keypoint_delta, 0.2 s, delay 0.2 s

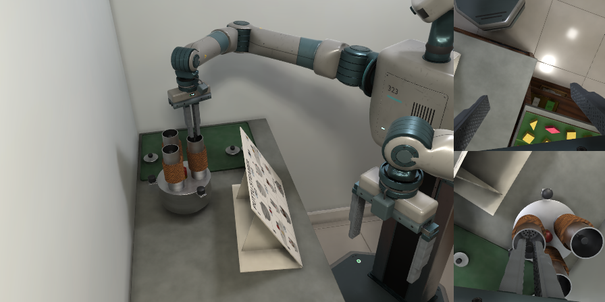R -151 750 1179, 0 100 0, -88 0 -47, 12. L 270 651 555, 0 100 0, 58 0 -82, 128. Base. Camera 1050, -3 58 82, 100 5 0

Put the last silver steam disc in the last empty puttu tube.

R501531500488499494509499505 L500500500500500500500500500 B500500500
